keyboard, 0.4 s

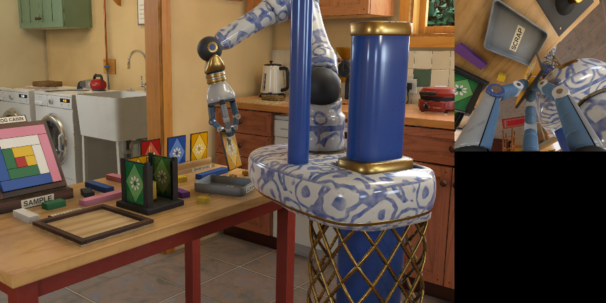R 4 249 1619, 22 97 -10, 87 -24 -43, 1, tips 0 -12 146, 6 4 146, -6 4 146. Base. Camera 441, 0 19 98, 100 0 0

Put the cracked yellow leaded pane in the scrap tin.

> d28 f35 w24 k2 q3 l2 x1
